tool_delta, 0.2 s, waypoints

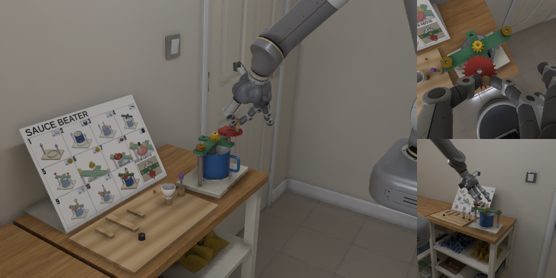R 103 426 1203, -22 86 45, 87 -4 49, 11, tips 0 -20 175, 30 95 176, 0 14 177, -30 102 174. Camera 669, 1 38 93, 100 -3 0

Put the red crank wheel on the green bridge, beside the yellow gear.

R520516515500500500489t500519492i500500500m500473486r500506495
